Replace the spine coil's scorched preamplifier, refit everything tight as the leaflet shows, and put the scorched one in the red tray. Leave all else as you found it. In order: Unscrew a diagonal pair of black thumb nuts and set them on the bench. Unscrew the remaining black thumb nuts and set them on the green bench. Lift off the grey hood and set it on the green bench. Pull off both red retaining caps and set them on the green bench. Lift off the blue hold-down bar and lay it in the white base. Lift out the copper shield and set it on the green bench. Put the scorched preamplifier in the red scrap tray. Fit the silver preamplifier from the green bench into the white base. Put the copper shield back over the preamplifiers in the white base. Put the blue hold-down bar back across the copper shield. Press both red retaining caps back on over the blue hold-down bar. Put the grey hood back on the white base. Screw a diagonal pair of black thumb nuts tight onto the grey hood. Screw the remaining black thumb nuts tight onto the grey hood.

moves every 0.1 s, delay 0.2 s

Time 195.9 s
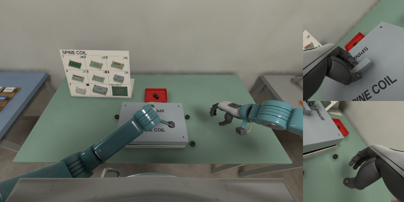C553 R580623317500600500466500594036t515521624i524572625m506572626e637547246 L504632322501600500500500400012t515467624i523440626m506439625e443604260 E500553

L500501500
L500501500
L500501500
L500501500
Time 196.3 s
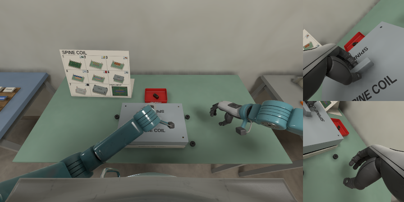C553 R580623317500600500466500594036t515521624i524572625m506572626e637547246 L504633322501600500500500400012t515467624i523440626m506439625e443604260 E500553

Lt502475490i498515495
hold
L500499499
hold
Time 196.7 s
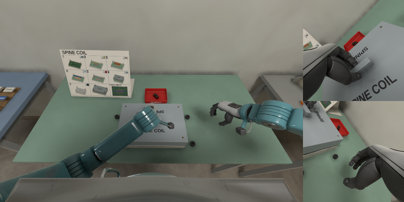C553 R580623317500600500466500594036t515521624i524572625m506572626e637547246 L504634323501600500500500400012t515467624i523440626m506439625e443604260 E500553

L500498500
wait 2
L500499500
L500500500
hold
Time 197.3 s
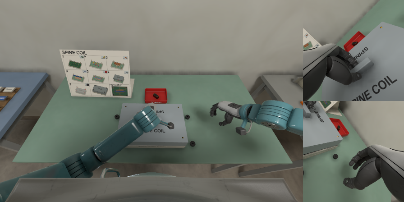C553 R580623317500600500466500594036t515521624i524572625m506572626e637547246 L504634323501600500500500400012t515467624i524440626m506439625e443604259 E500553

L500500499
hold
hold
L500498500
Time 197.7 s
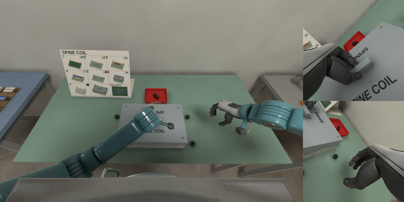C553 R580623317500600500466500594036t515521624i524572625m506572626e637547246 L504635322501600500500500400012t515467624i524440626m506439625e443604259 E500553

hold
hold
L501501501
L501504501
L501505501
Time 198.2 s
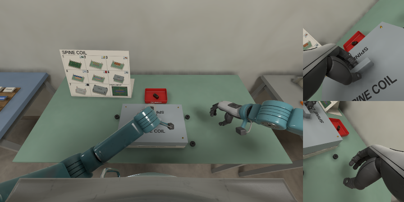C553 R580623317500600500466500594036t515521624i524572625m506572626e637547246 L504635322501600500500500400012t515467624i524440626m506439625e443604259 E500553

L500503500
L500502500
hold
hold
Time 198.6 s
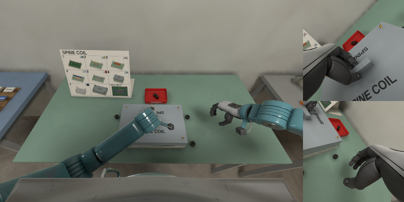C553 R580623317500600500466500594036t515521624i524572625m506572626e637547246 L504637323501600500500500400012t515467624i524440626m506439625e443604259 E500553

L500499500
L500497500
L499497499
L499498499
hold
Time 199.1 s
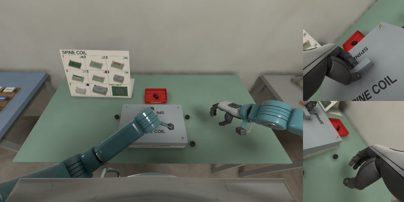C553 R580623317500600500466500594036t515521624i524572625m506572626e636547246 L504637323501600500500500400012t515467624i524440626m506439625e443604259 E500553

L501498500
hold
L501499500
L500499501
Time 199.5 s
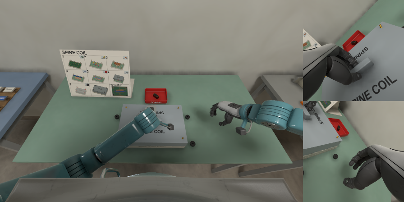C553 R580623317500600500466500594036t515521624i524572625m506572626e637547246 L504637323501600500500500400012t515467624i524440626m506439625e443604259 E500553

hold
hold
L499499500
hold
L500500499
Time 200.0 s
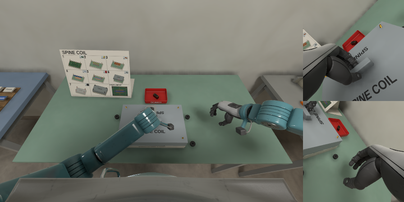C553 R580623317500600500466500594036t515521624i524572625m506572626e637547246 L504637323501600500500500400012t515467624i524440626m506439625e443604259 E500553

hold
hold
L500499500
hold
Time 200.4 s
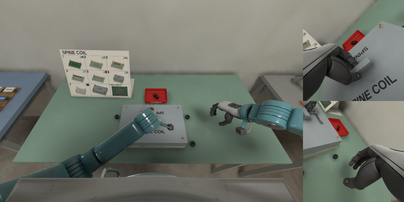C553 R580623317500600500466500594036t515521624i524572625m506572626e637547246 L504637323501600500500500400012t515467624i524440626m506439625e443605259 E500553

L500499500t503475490i498516494m500510496
L500501500t501487496i499508497m500505498
Lt499500500i499500500m499500500
Lt500501500i499499500m500499500
Lt500501500i500498500m500498500
Lt500501500i500498500m500498500
Lt500502500i500497500m500497500
Lt500508500i500491500m500492500
Lt501509500i500491499m501491500
Lm501494500
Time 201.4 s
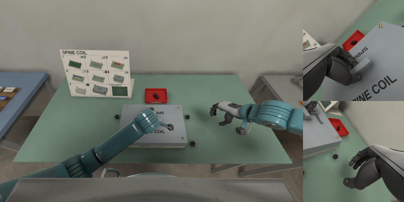C553 R580623317500600500466500594036t515521624i524572625m506572626e637547246 L504638323501600500500500400019t514471625i524436626m505436625e443605259 E500553

hold
Lt500501500
hold
R496505504500502500500 L500493500
R490513511500505500500 L499481499
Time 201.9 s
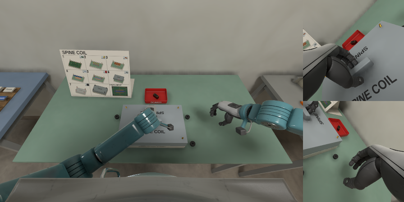C553 R580623317500600500466500594036t515521624i524572625m506572626e637547246 L504638323501600500500500400035t515478624i524428625m506428625e443605259 E500553

R482523518500508500500 L492474497
R477530524500510500500 L482477493e486499502
R473534527500511500500 L469485488e474501494
R472535528500512500500 L458494482e463502484
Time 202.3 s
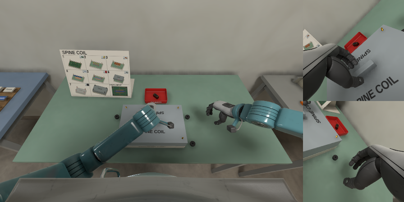C553 R577628321500600500473500596036t515521624i524572625m506572626e634554251 L503631322502600500500500400035t515479625i524428625m506428625e442604259 E500553

R473534527501512499500 L451501479500500501500e455500476
R475532526501512499500 L448504478e451496473
R479526522501510500500 L448505478499500501500
R484519516501507500500e477516514 L448507479
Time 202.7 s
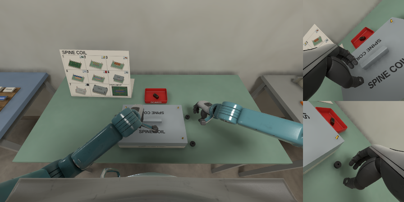C553 R565643332500600499489501599036t515521624i524572625m506572626e621571263 L487627315501600501500501400035t515479625i524428625m506428625e428605253 E500553

R491512509501504500500 L449508479
R497505504 L450510479
L457514482
L468521486
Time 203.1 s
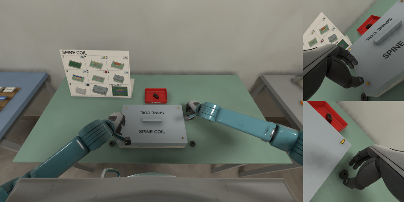C553 R559651339500600500500500600036t515521624i524572625m506572626e611579269 L465630306501600500500500400035t515479625i524428625m506428625e406599240 E500553

R500500500 L481529492500500501500
L492536497e497497491
L498536499e504503495
L499529500
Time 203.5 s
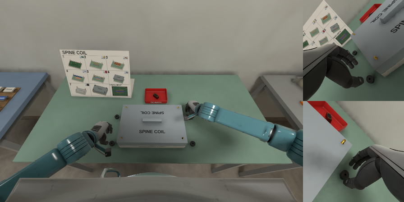C553 R558652340500600500500500600036t515521624i524572625m506572626e611579269 L451639300500600500499500400035t515479625i524428625m506428625e393591229 E500553

L500519500
hold
hold
hold
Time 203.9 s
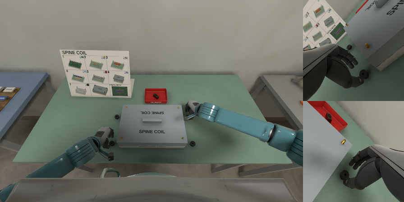C553 R558652340500600500500500600036t515521624i524572625m506572626e611579269 L450650300500600500499500400035t515479625i524428625m506428625e395592227 E500553

R500509500 L500509499
R500518500 L501518499
R500519500 L501520499
R500514500 L501514500
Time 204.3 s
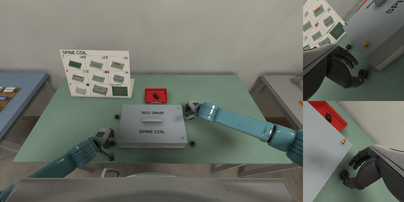C553 R559653340500600500500500600036t515521624i524572625m506572626e610580269 L450653300500600500500500400035t515479625i524428625m506428625e396593227 E500553

R500508500 L500508500
hold
hold
hold
